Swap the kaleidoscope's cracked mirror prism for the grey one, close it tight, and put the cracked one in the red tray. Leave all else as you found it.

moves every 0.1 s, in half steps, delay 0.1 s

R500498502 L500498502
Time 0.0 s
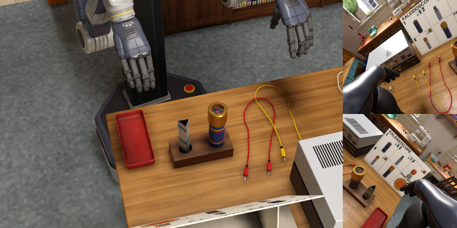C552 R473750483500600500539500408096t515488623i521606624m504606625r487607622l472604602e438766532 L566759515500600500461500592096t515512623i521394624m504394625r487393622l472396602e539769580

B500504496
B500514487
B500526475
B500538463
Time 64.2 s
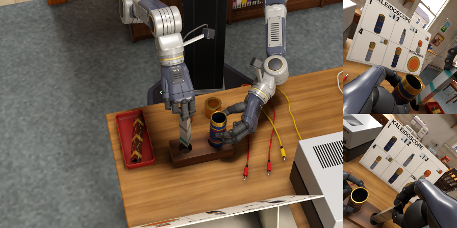C552 R500774470500600496524496403012t516533623i524560625m506559625r490540562l479540556e465764557 L522803475410537480478500598035t516479624i524430625m506428625r490457556l478458551e569775588

R530416521484500496500t501516495m500492497l500500498
R545432527484500496500r500501497l500500498
R557452534484500496500
R564468537487500497500i498489496l500501498
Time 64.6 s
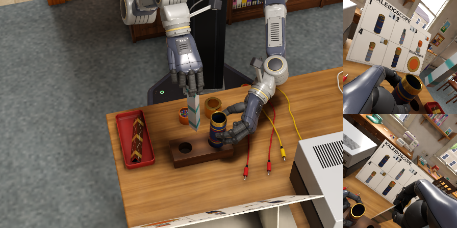C552 R506756474504599484524484404010t516534623i524560626m505558625r490540559l479540553e468763555 L522803475410537479478500598035t516479624i524430625m506428625r490457556l478458551e569775588

R562482537487500497500r499501498
R547496529489500497500
R527504518493500498500
R510506508t500516494m500493496r500502499l500501500
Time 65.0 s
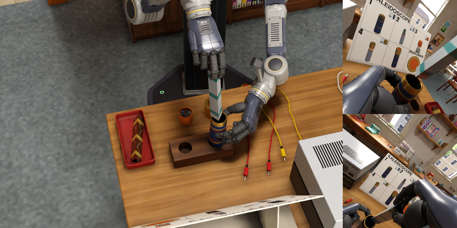C552 R519751481506596474523474406010t516533623i524559626m505558625r490542556l478541551e472764558 L522803475410537479478500598035t516479624i524430625m506428625r490457556l478458551e569775588

hold
R499498502500498500500
R499498504
Lt503465488m499519493
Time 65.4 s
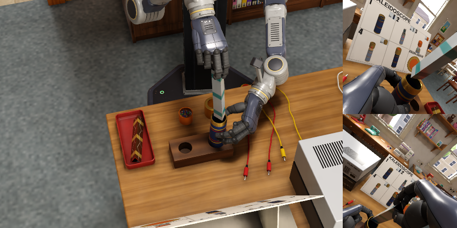C552 R520752481507596474523473407010t515534623i524559625m505558625r490543556l478542551e472765559 L522803475410537479478500598035t516479624i524430625m506428625r490457556l478458551e569775588

R501498502
hold
R501504502498500501500
R499512504
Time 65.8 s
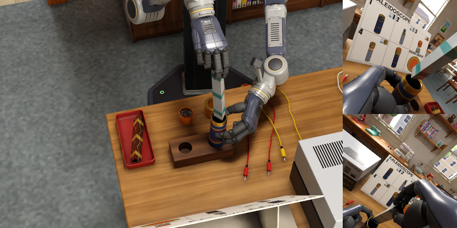C552 R520752481507596473524473407010t515534623i524559625m505558625r490543556l478542551e472765559 L522803475410537479478500598035t516479624i524430625m506428625r490457556l478458551e569775588

R498516509498502501500
R499514511501502502500
R500510506505500503500
R501510496509500502500
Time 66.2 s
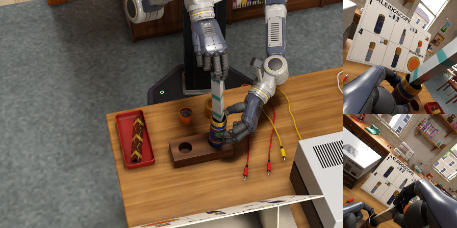C552 R520756483505596474523473407010t515534623i524559625m505558625r490543556l478542551e471767562 L522803475410537479478500598035t516479624i524430625m506428625r490457556l478458551e569775588

R503508487511500503500
R504506482513500503500
R506506482515500502500
R506506482513500503500e501476467
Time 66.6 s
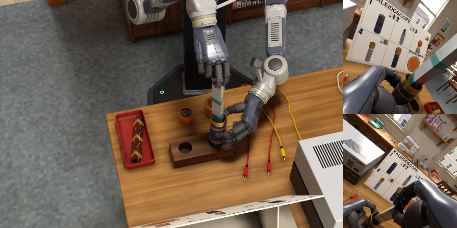C552 R521758479503598483524482404010t515534623i524559625m505558625r490543556l478542551e472764557 L522803475410537479478500598035t516479624i524430625m506428625r490457556l478458551e569775588

R503504487509500502500e500482475
R498500494504500501500
R501498502
hold
